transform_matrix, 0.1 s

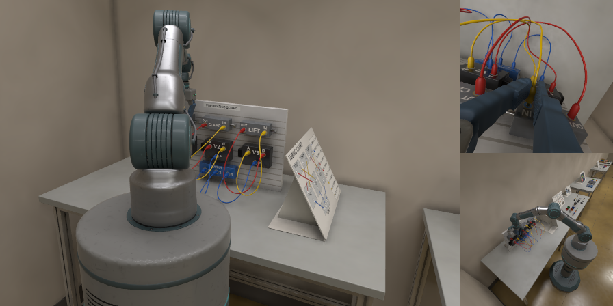R 620 361 260, 0 1 -100, -8 100 0, 11. Base. Camera -542 -455 593, 85 43 -31, 46 -89 3
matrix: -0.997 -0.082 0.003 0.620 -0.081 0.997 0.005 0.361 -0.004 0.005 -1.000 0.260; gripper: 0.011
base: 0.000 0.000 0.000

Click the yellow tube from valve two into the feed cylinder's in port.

matrix: -0.997 -0.082 0.003 0.625 -0.082 0.997 0.001 0.362 -0.003 0.001 -1.000 0.259; gripper: 0.008
